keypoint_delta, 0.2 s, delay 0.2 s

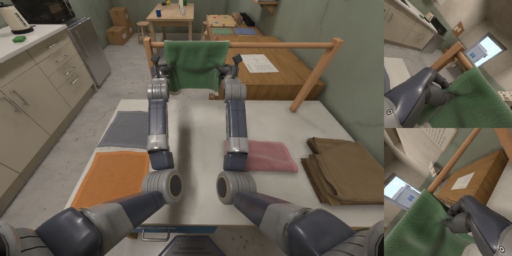R 123 327 665, -56 12 82, 83 9 55, 0, tips 15 42 124, 22 52 126, 2 49 125, -13 47 122, -28 49 109. L -99 327 669, 54 12 83, 84 -8 -53, 0, tips 15 -39 125, 22 -52 126, 8 -51 126, -13 -47 122, -27 -49 109. Base. Head 0 48. Camera 1418, 0 75 67, 100 0 0

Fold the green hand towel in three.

R502477481495522492495525493t506543473i496473486m503490493r500500500l500500500 L495477482511520487512523488t507454472i497527486m497512493r500500500l500500500 B500500500 E500500
